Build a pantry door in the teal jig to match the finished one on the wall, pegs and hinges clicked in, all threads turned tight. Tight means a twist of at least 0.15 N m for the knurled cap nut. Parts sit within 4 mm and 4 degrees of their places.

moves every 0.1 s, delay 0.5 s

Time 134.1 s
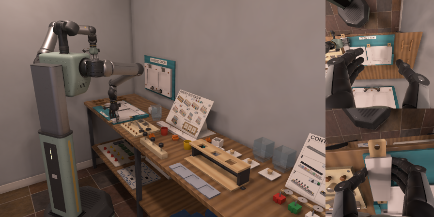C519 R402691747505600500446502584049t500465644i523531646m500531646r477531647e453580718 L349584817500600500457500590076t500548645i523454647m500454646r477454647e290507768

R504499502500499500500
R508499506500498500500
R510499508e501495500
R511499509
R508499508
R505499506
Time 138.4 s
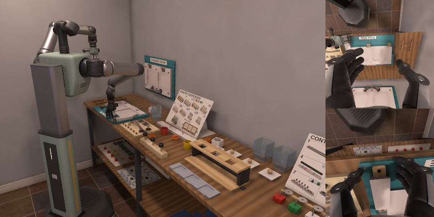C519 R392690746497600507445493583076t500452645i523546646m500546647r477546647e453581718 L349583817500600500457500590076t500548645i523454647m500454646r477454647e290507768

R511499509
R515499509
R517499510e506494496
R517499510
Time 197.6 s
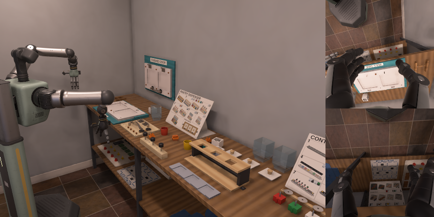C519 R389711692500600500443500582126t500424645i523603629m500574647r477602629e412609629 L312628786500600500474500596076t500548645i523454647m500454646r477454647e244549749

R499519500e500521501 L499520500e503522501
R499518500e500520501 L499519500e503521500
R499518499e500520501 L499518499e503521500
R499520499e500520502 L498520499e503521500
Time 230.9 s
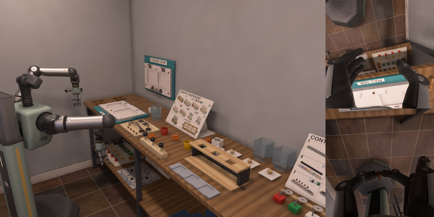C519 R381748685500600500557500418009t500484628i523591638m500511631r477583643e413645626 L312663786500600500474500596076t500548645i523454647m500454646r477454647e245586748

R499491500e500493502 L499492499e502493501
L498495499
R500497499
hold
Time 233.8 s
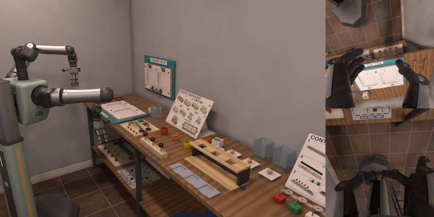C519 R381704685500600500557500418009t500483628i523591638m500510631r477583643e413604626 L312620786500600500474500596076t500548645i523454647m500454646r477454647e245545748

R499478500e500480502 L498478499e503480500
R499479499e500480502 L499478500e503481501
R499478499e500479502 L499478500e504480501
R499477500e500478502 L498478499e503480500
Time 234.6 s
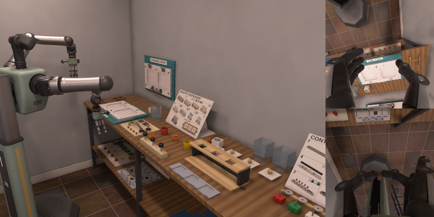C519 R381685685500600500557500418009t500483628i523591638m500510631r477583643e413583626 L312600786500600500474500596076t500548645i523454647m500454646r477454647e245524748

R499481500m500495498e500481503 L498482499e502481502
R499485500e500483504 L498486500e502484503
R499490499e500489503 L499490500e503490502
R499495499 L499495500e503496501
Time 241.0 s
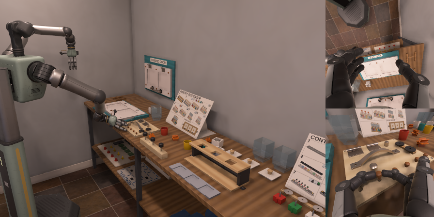C519 R430690718595529507510493401009t500484628i523591638m500511631r477583643e394614651 L312585786500600500474500596076t500548645i523454647m500454646r477454647e244508748

R499501499
R499501499
hold
R499500499
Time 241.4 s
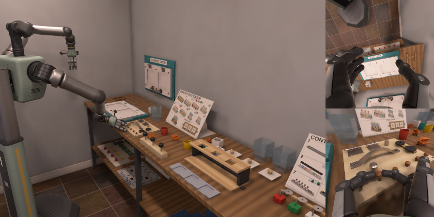C519 R430691718595529507509493401009t500484628i523591638m500511631r477583643e393614651 L312585786500600500474500596076t500548645i523454647m500454646r477454647e244508748

hold
R499500500
Rt500502500m500494496
hold
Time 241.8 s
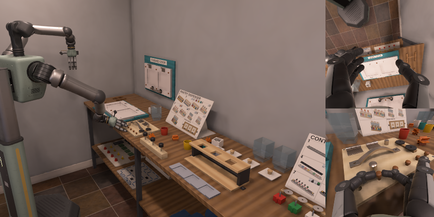C519 R430692718595529507509493401009t500484628i523591638m500511631r477583643e393614652 L312585786500600500474500596076t500548645i523454647m500454646r477454647e244508748

Rm500495497
Rt500501499m500499499
Rt500500499m500501501
hold
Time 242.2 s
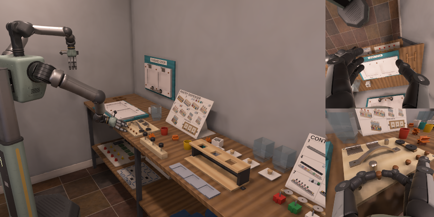C519 R430693718595529507509493401009t500484628i523591638m500511631r477583643e393615652 L312585786500600500474500596076t500548645i523454647m500454646r477454647e244508748

Rt500499499m500501500
Rm500501500
Rt500496500m500503500
Rt500494500i500504497m500508499r500505497
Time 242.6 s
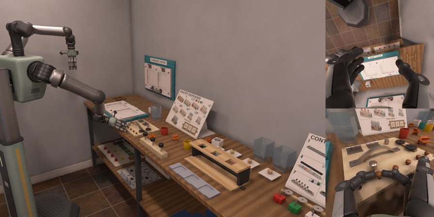C519 R430693718595529507510492401010t500483629i523591638m500511631r477583643e393615652 L312585786500600500474500596076t500548645i523454647m500454646r477454647e244508748

Rt500496501i500506495m500507499r500511494
Rt500498501i500508493m500504499r500512492
Rt500501501i500507494r500516488
Ri500507494r500510492
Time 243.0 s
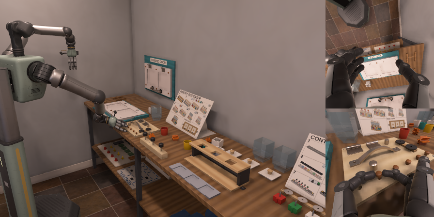C519 R430693718595529507510492401013t500482628i523591638m500512632r477583643e393615652 L312585786500600500474500596076t500548645i523454647m500454646r477454647e244508748

Rt500502500r500508494
Ri500506495
Ri500506495
Ri500506494
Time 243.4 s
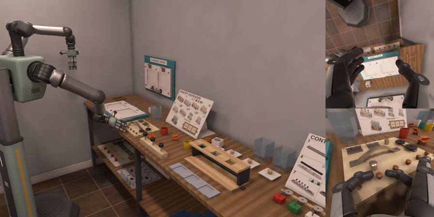C519 R430693718595529507510493401023t500478629i523594636m500519631r477593637e393615652 L312585786500600500474500596076t500548645i523454647m500454646r477454647e244508748

Ri500503497
Ri500502498
Ri500504497
R500494499
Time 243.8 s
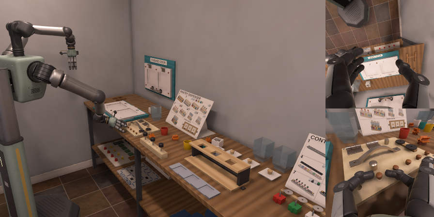C519 R430693718595529507510493401022t500479629i523599632m500519631r477603629e393615652 L312585786500600500474500596076t500548645i523454647m500454646r477454647e244508748

R500487499i500502498
R499482499
R498481498500499501500
R496481497500495503500
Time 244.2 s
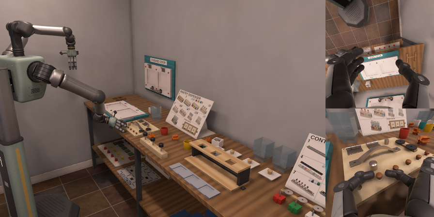C519 R430693718595529507510493401022t500479629i523600631m500519631r477603629e393615652 L312585786500600500474500596076t500548645i523454647m500454646r477454647e244508748

R494482495500490505500
R493483493499487507500
R492483493499486508500
R492484493499486509500
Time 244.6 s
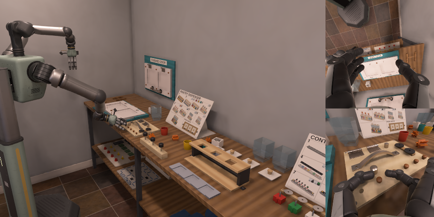C519 R430688718595530507510493401022t500479629i523603629m500519631r477603629e395613650 L312585786500600500474500596076t500548645i523454647m500454646r477454647e244508748

R491485493499486509500
R491485493498487509500
R491486493497489510500e511465483
R489487492496492512500e508479476
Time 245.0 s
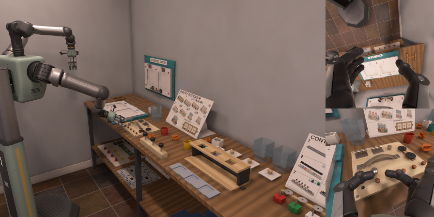C519 R427680716589539524528494404022t500479629i523603629m500519631r477603629e404601640 L312585786500600500474500596076t500548645i523454647m500454646r477454647e244508748

R488489492495494513500e505491474
R488490493494497514500e502500480
R488491492493499515500
R488493492492501515500
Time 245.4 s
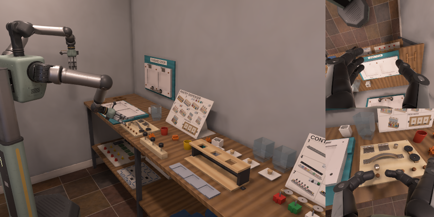C519 R423674714576552538547497412022t500479629i523603629m500519631r477603629e410583635 L312585786500600500474500596076t500548645i523454647m500454646r477454647e244508748

R488494492491503514500
R488495492491505514500
R488496493491505515500
R488496493491505515500
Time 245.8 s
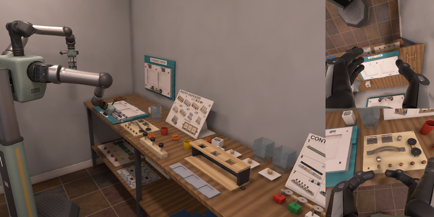C519 R418671711563568538552500415022t500479629i523603629m500519631r477603629e412581627 L312585785500600500474500596076t500548645i523454647m500454646r477454647e244508749

R488496492492505515500
R488496492492505515500e501489507
R488497492492504515500e501484508
R488497493493504515500e500485508
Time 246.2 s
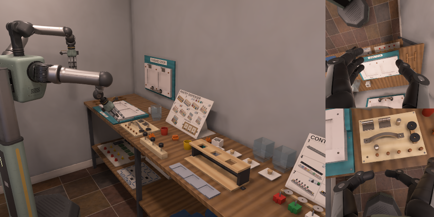C519 R413669707548584526548500412022t500479629i523603629m500519631r477603629e412579627 L312585786500600500474500596076t500548645i523454647m500454646r477454647e244508749

R488497493493504516500e500487506
R488496493494504515500e500488506
R489496493495504514500e500491504
R492498495496503510500
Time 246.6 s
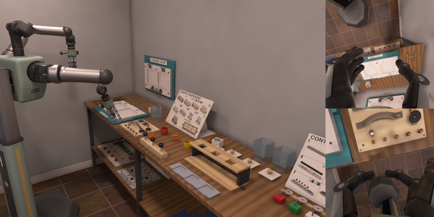C519 R408668703528595513541500409022t500479629i523603629m500519631r477603629e412576630 L312585786500600500474500596076t500548645i523454647m500454646r477454647e244508749

hold
R498499499
R499499499500500500500
hold
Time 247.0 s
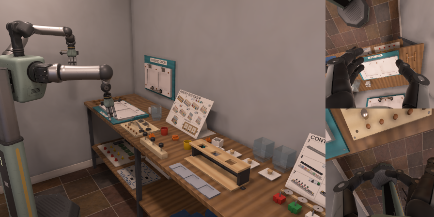C519 R403667700507600502535500407022t500479629i523603629m500519631r477603629e412570632 L312585786500600500474500596076t500548645i523454647m500454646r477454647e244508748

Rt500498502m500502502
Rt500487512m500513511
Rt500469518m500534517
Rt500455515m500543514
Rt500456506m500539506
Rm500527499
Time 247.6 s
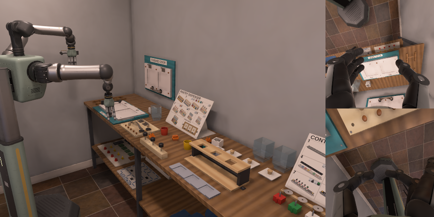C519 R401667699500600500534500406022t500479629i523603629m500519631r477603629e412569632 L312585786500600500474500596076t500548645i523454647m500454646r477454647e244508749

Rt500484497
hold
Rt500497499
hold
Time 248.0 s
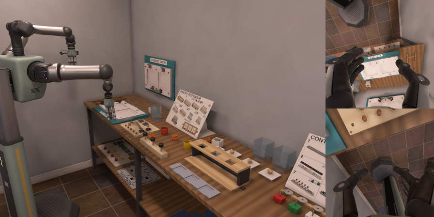C519 R401667699500600500534500406089t500448647i523603629m500554648r477603629e412569632 L312585786500600500474500596076t500548645i523454647m500454646r477454647e244508749

R498499495500504500500t500505500m500496500
R497500486500512500500t500510500m500493500
R496500476500521500500t500512500m500490500
R495500469500528500500t500511500m500489500
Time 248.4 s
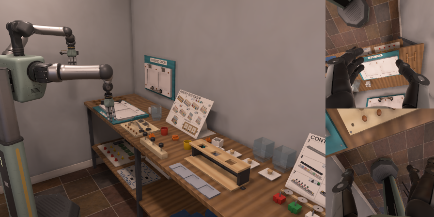C519 R401667699500600500534500406126t500426645i523603629m500573647r477603629e412569632 L312585786500600500474500596076t500548645i523454647m500454646r477454647e244508749

R494501462500534500500t500508500m500489500
R493501458500539500500t500507500m500489500
R492501455500542500500t500506500m500489500
R493501455500542500500t500506500m500489500
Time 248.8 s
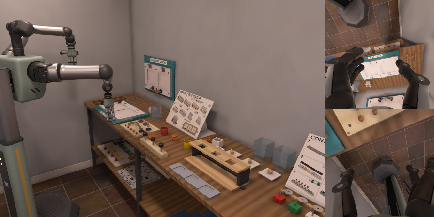C519 R401667697500600500526500403123t500429645i523603629m500570647r477603629e412569629 L312585786500600500474500596076t500548645i523454647m500454646r477454647e244508749

R493502455499542500500t500506500m500488500
R492502455499543500500t500507499m500488500
R492501454500543500500t500508499m500488500
R493501455500542500500t500509500m500488500
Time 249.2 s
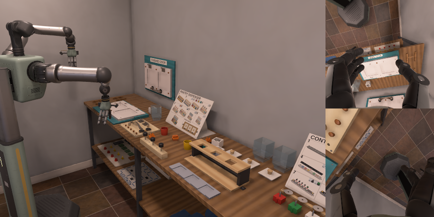C519 R398668679500600500469500405096t500441646i523603629m500555647r477603629e412572609 L312585786500600500474500596076t500548645i523454647m500454646r477454647e244508749

R492501455500543500500t500509500m500488500
R492501455500542500500t500509500m500488500
R493501455500542501500t500509500m500488500e472499456 Le503502500
R493502455500543501500t500509500m500495500e467500456
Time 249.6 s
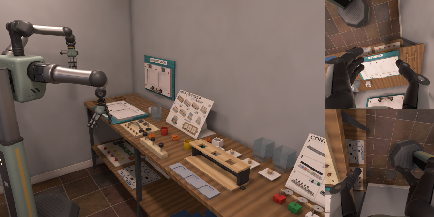C519 R396669661500600500422500437079t500447645i523603629m500543647r477603629e409572594 L312585786500600500474500596076t500548645i523454647m500454646r477454647e244508749

R492502455500543500500t500510500m500495500e464498457
R492501454499542500500t500511500e462496462
R493501457500540500500t500512500e459496465
R493501462500536500500t500503499m500498499e462496470
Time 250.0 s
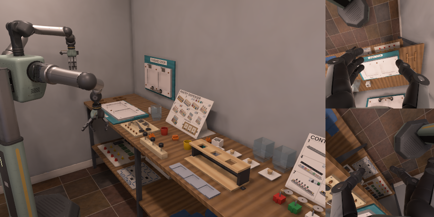C519 R393670641501600500400501496056t500456645i523603629m500530647r477603629e399571574 L312585786500600500474500596076t500548645i523454647m500454646r477454647e244508749

R494501467499530500500t500504499i500497502m500493498r500498501e469497478
R496500475500523500500t500502500i500501500m500499500r500500499
R497500484500516500500t500505500i500501499m500501500r500501499
R498500493m500503501
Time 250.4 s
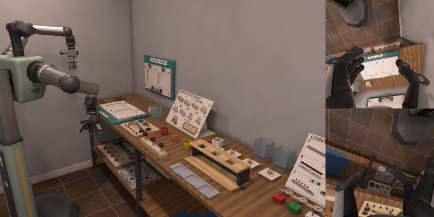C519 R390671619500600500422500563037t500467645i523603629m500522647r477603629e378570551 L312585785500600500474500596076t500548645i523454647m500454646r477454647e245508749

Rt500501500m500501500
R499499500t500503499i500498502m500495498r500497503
Rt500501500i500500501m500501500r500499501
Rm500499500 B502500501
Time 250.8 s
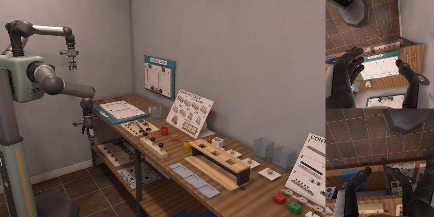C519 R388671607500600500452500588029t500472645i523601630m500518646r477601631e367568544 L312585786500600500474500596076t500548645i523454647m500454646r477454647e245508749

Rt500504499i500496503m500495499r500498502 B507501502
Rt500505499i500494505m500493498r500495504 B516503504
Rt500501501i500503497m500503501r500502498 B525505507
Rt500499501i500504497 B532506509
